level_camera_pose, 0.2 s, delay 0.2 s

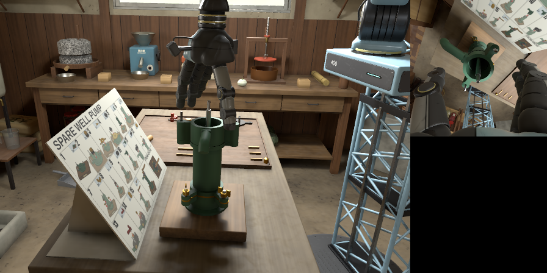R 13 231 743, -1 100 -1, -47 0 88, 152, tips 0 -89 177, 30 90 178, 0 89 178, -30 116 164. Base. Camera 1392, 1 37 93, 100 -2 0
R503558436499600499453500588152t500500500i500500500m500500500r500500500 B500500500

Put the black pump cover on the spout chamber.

R503555436t500499498i500497500m500497500r500509494
